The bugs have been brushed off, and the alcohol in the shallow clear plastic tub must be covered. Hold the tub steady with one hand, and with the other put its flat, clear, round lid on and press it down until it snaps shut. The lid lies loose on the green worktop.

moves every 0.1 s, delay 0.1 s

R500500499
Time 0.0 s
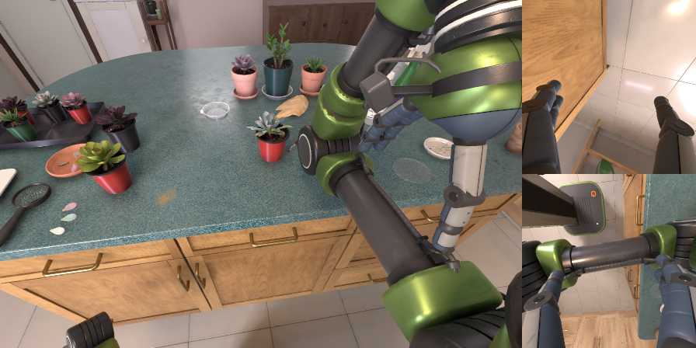C546 R541551297500600500484500599126t500425646i512574647m488574647e532576342 L385712274461588527509533406126t500575645i512426647m488426647e464655211

R500498499 L500498499
R500494499e500495500 L500494499e500495500
R500488499e500489500 L500488499e500488500
R501481498e500482500 L501481499e500480500
R501475498e500475500 L501474500e500475500
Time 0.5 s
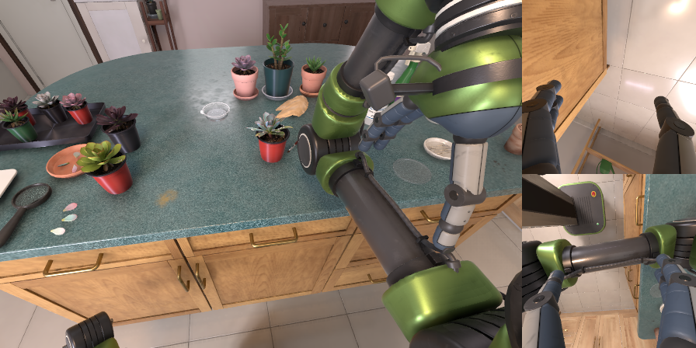C546 R541549297500600500484500599126t500425646i512574647m488574647e532573342 L385710273461588527509533406126t500575645i512426647m488426647e464652211

R501468498e500469500 L501468500e500473500
R500466499e500466501 L500465500e499472500
R500467499e500468500 L500467499e500472500
R500469499e500470500 L500470499e500472501
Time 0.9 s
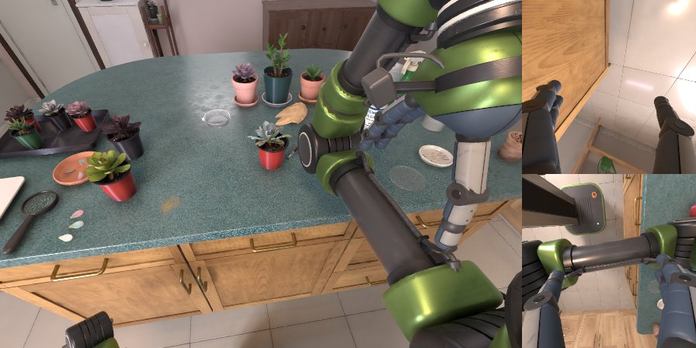C546 R542549297500600500485500599126t500425646i512574647m488574647e534573342 L386710276461588528508533406126t500575645i512426647m488426647e464653212

R500471499e500472500 L500471499e500472500
R501472499e500473500 L500473500e500472500
R501472499e500473500 L500472500e499472500
R501472499e500472500 L500471500e499472500
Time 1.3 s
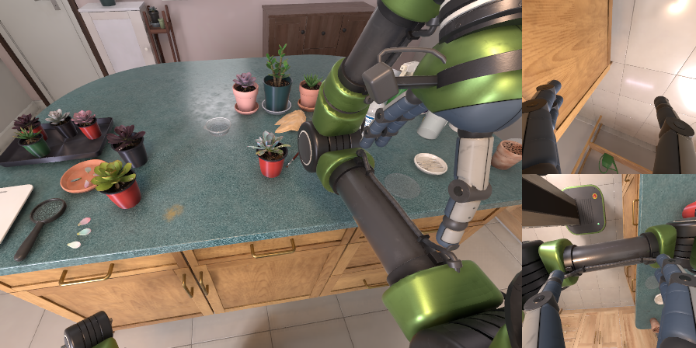C546 R542550296500600500485500599126t500425646i512574647m488574647e534574341 L386711276461588528508533406126t500575645i512426647m488426647e463655212

R500472499e500473500 L500472499e500472500
R500472499e500473500 L500471499e500472500
R500472498e500473500 L500472499e500472500
R500472498e500473500 L500471499e500472500
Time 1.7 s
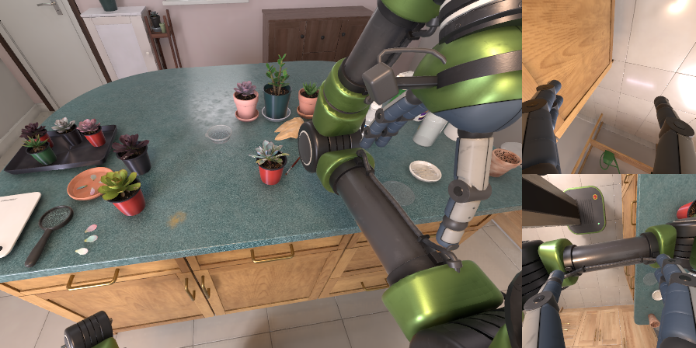C546 R539544299500600500486500599126t500425646i512574647m488574647e531568343 L382705279461588528507533406126t500575645i512426647m488426647e459648215

R500472498e500473500 L500472499e499472500
R501472499e500473500 L500472499e499472500
R501472499e500473500 L500472500e499472500
R501471499e501472500 L500471500e499472500
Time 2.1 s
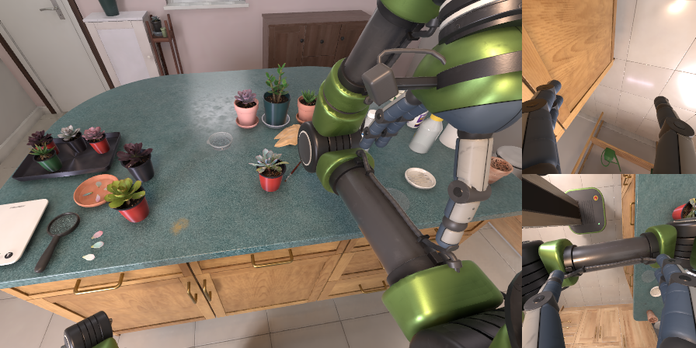C546 R542544299500600500485500599126t500425646i512574647m488574647e533568344 L385705277461588528508533406126t500575645i512426647m488426647e463648214

R500471499e500472500 L500471500e499472500
R500474499e500475500 L500474499e500472500
R500479499e500480499 L500479499e500472500
R500486498 L500486499e500480500
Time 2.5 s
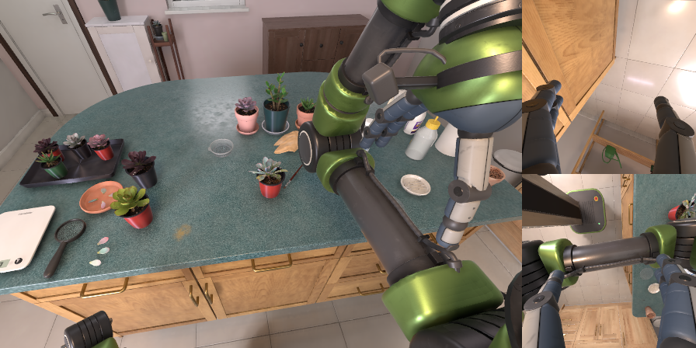C546 R540550296500600500485500599126t500425646i512574647m488574647e531574341 L383711275461588528508533406126t500575645i512426647m488426647e461654212

hold
hold
R501498499
hold
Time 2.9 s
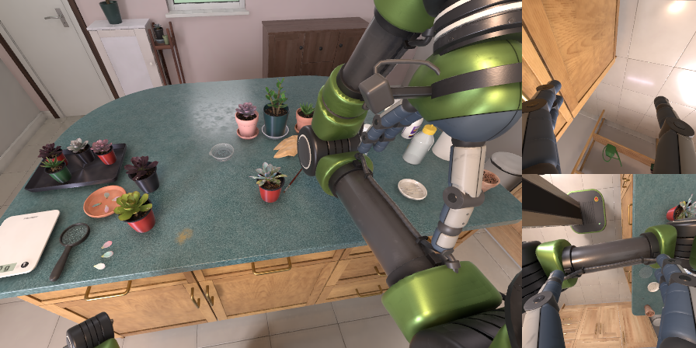C547 R541555294500600500486500599126t500425646i512574647m488574647e533580339 L385716274461588528508533406126t500575645i512426647m488426647e462658210

hold
hold
R500501499500503502500t500506500i500494500m500494500 L499497499500497502500t500495500i500505500m500505500
R500503499499507504500t500512500i500488500m500488500 L497495498501493504500
R501506500498512508500i500489500m500489500 L494491497501487507500t500495500i500505500m500505500
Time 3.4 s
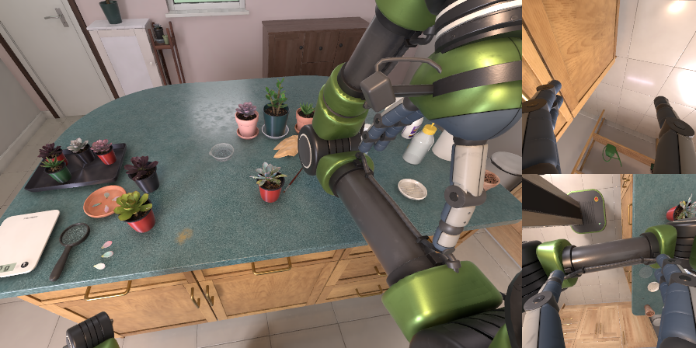C547 R541555294499600500487500599124t500428646i512570647m488570647e535580339 L384715274460587527509533406126t500573646i512429647m488429647e462658210

R502509502497516510500t500511499i500490499m500490499 L492487496501483510500t500497500
R502510504497519513500t500511500i500489500m500489500 L491483497502480513500t500496501i500503501m500503501
R501511506497521514500t500511500i500489500m500489500 L490479498503480515500t500498500i500502500m500502500
R501511507498522514500t500503500i500498500m500498500 L490475500504480516500t500498501
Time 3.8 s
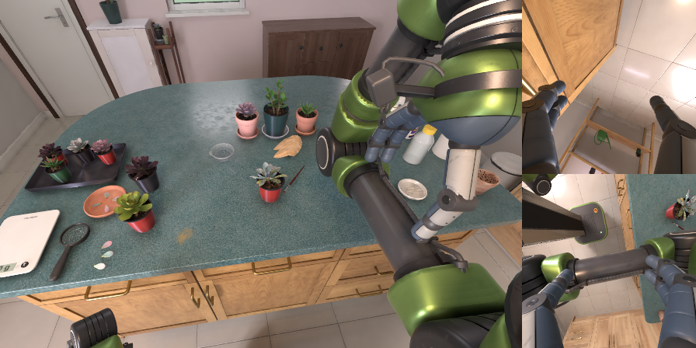C547 R541557295488599498504503600095t500443646i512556647m488556647e550585340 L382711273446582520522537409118t500568646i512433647m488433647e460658209

R501511509499522514500t500502500i500498500m500498500 L490470502506481517500t500495501i500504501m500504501
R501511511499522514500t500502500i500499500m500499500 L492464507508483518500t500499500i500499500m500499500
R501512513500522514500t500506500i500495500m500495500 L493458511510486519500t500497501i500502501m500502501
R502513515500522514500t500501500i500499500m500499500 L495451518513489519500t500502499i500500499m500500499
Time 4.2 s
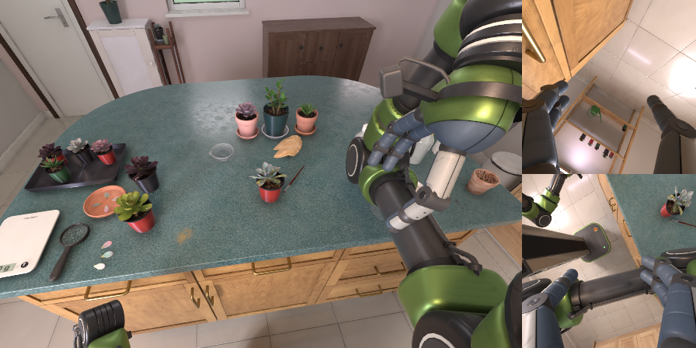C547 R541561299473596501527507596088t500447646i512552647m488552647e566592337 L378701274429569512532547418113t500565647i512435647m488435647e457659208

R503513516500522515500t500504500i500497500m500497500 L498446524515492519500t500498500i500503500m500503500
R503514518501522515500t500499500i500499500m500499500 L502442530518495518500t500494501i500505501m500505501
R504515519501522514500 L506439535520499516500t500502499i500498499m500498499
R505516521501522514500 L511439539521502513500i500497499m500497499
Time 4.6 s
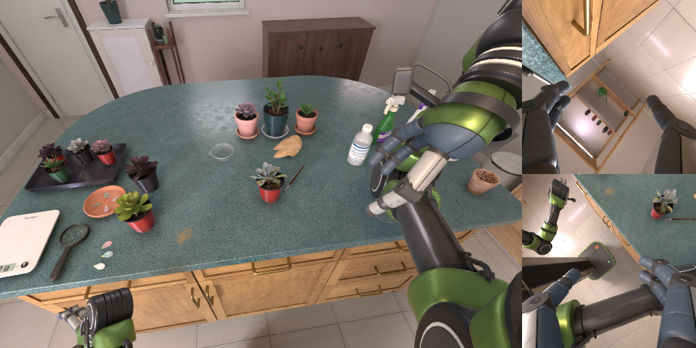C547 R541565304459591509548513587082t500450646i512550647m488550647e580602331 L377684282415551515527566430107t500562647i512438648m488438648e453659207

R506517522501523514500 L515441541522504510500
R507518524501523514500 L520444543522506508500
R508518525502523513500 L524446544522507505500
R510520527502523512500 L529450546522509502500t500501500
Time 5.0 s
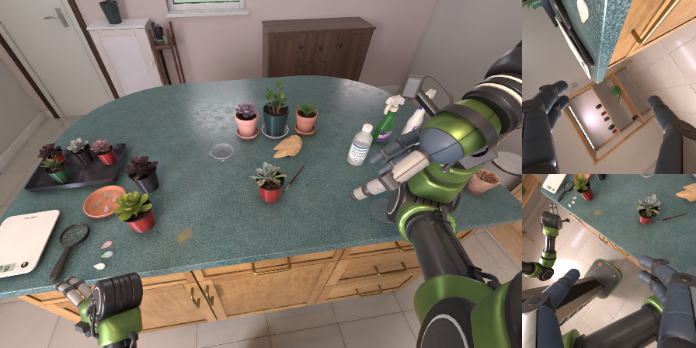C547 R543571312449583522566521572084t500449646i512550647m488550647e588615321 L382665296411536529516583447115t500566646i512435647m488435647e448660210

R512521529502523511500 L532454547521510499500
R514524530502524511500 L537459549521511496500
R516526532502524510500 L540464551520511494500
R518529533502525509500 L543470552519511491500
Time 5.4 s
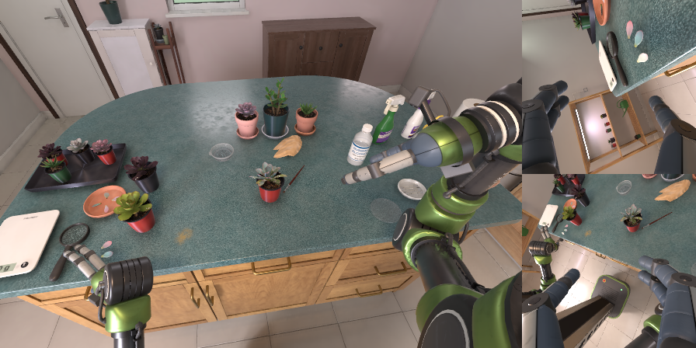C547 R546577321447577534577528557084t500449646i512550647m488550647e590625313 L391652309415528544512592464116t500567646i512435647m488435647e444661216

R520531534502525507500 L545475553517512489500
R523535535502525505500 L546481553516512487500
R526538536502526503500 L547486554515513486500
R529542536501526501500 L547491555514512484500
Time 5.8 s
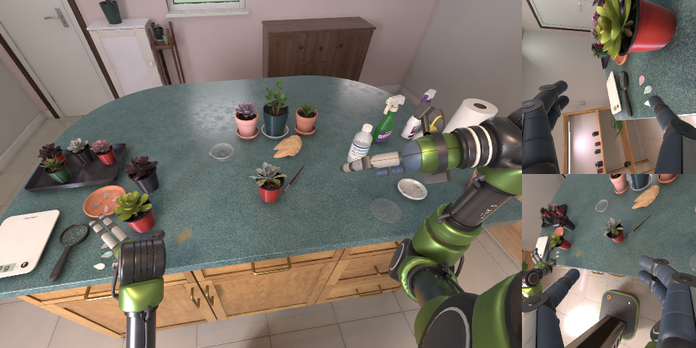C547 R554588334452571552588535532084t500449646i512550647m488550647e587641297 L408642329425527560521596482116t500567646i512435647m488435647e443663231

R531545535500526499500 L547494556513512483500
R532549534500526497500 L545498558513512481500
R534551533499526495500 L543501559512512480500
R535553531499526493500 L540505559513511479500
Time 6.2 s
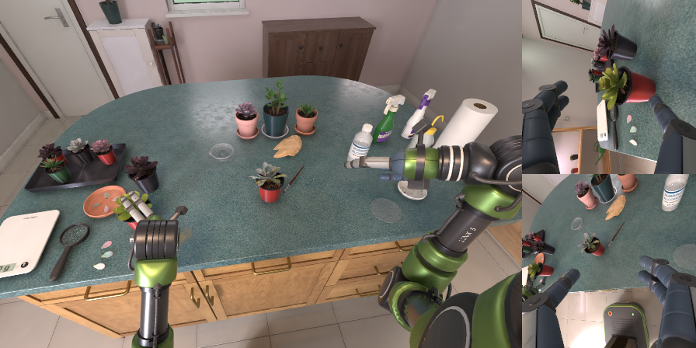C547 R564603346469571563593535506084t500449646i512550647m488550647e579650285 L423641348439530573537593493116t500567646i512435647m488435647e444662243

R537554529498525491500 L537507558513510479500
R538554527497525490500 L533509556513509479500
R540555525497524489500 L530510554513509478500
R541555523496524488500 L526511552513508478500
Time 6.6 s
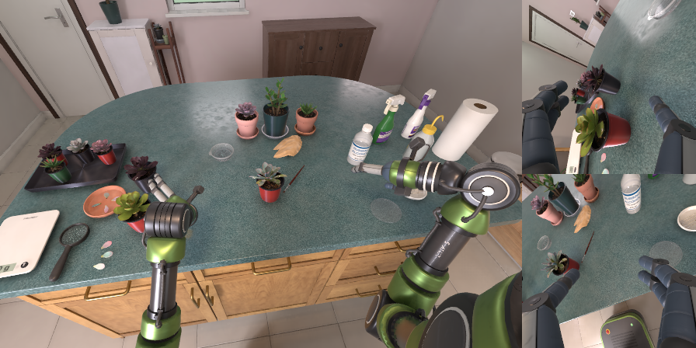C547 R577620356494575566594527479084t500449646i512550647m488550647e571656276 L436643367454531583557582500116t500567646i512435647m488435647e445661251

R542556522496523487500 L524513550513507477500
R542555520495523486500 L521513549513506477500
R543555519495522486500 L521514548513505477500
R542554517496521485500 L521514547513504477500
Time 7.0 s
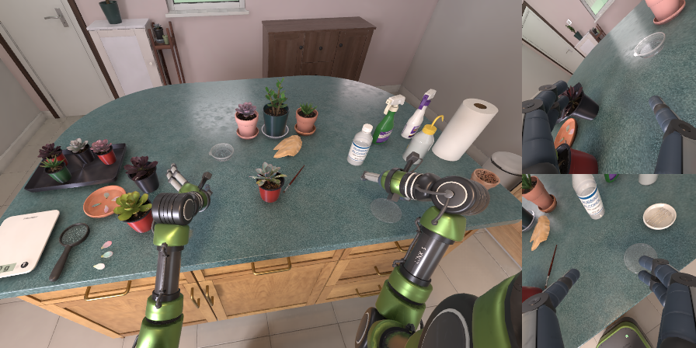C547 R591638363520577560588513455084t500449646i512550647m488550647e565659269 L444647383468529590575565506116t500567646i512435647m488435647e444659257

R540552515496519484500 L521515547512504476500
R533544511496515485500 L521515548510503475500
R525534507497511487500 L522516548509503475500
R515520504 L522517548507502475500
